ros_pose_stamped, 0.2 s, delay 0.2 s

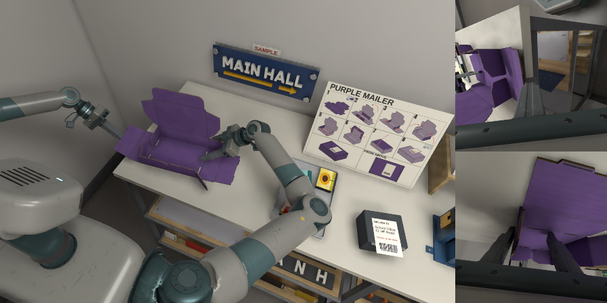R 626 -41 18, -13 77 -62, -99 -15 2, 69. L 566 296 20, 3 -70 -71, -3 71 -70, 0. Base. Camera -5 -352 924, 58 20 -79, 33 -94 1
right_pose: {position: {x: 0.6259, y: -0.0406, z: 0.0184}, orientation: {x: -0.680, y: 0.591, z: 0.333, w: 0.276}}
right_gripper: {position: 0.0685}
left_pose: {position: {x: 0.5661, y: 0.2963, z: 0.0202}, orientation: {x: -0.020, y: 0.924, z: -0.381, w: 0.007}}
left_gripper: {position: 0.0000}
base: {forward: 0.0000, left: 0.0000, turn_left: 0.000}

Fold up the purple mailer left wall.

right_pose: {position: {x: 0.6212, y: -0.0382, z: 0.0027}, orientation: {x: -0.689, y: 0.588, z: 0.323, w: 0.274}}
right_gripper: {position: 0.0670}
left_pose: {position: {x: 0.5682, y: 0.2695, z: 0.0676}, orientation: {x: -0.021, y: 0.923, z: -0.383, w: 0.006}}
base: {forward: 0.0000, left: -0.0002, turn_left: 0.000}
